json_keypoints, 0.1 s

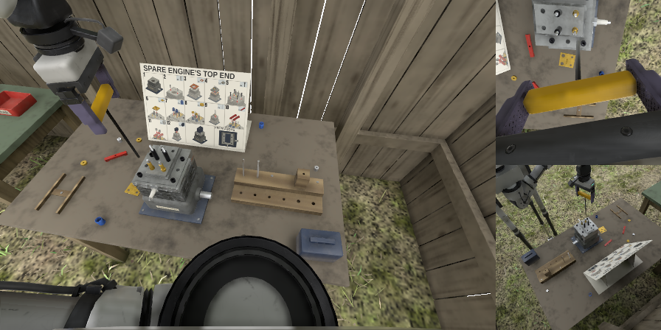R 585 283 412, 0 -1 -100, -99 -13 0, 99. Base. Head 0 54. Camera 243 0 694, 59 0 -81, 0 -100 0
{"arm": {"points": [585.6, 284.2, 532.2, 644.4, 290.6, 412.0, 526.3, 274.9, 412.4]}, "base": [0.0, 0.0, 0.000], "head": [0.000, 0.944]}

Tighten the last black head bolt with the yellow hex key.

{"arm": {"points": [578.2, 295.3, 497.7, 622.7, 326.4, 377.5, 534.5, 261.9, 377.9]}, "base": [-0.1, 0.2, 0.000]}
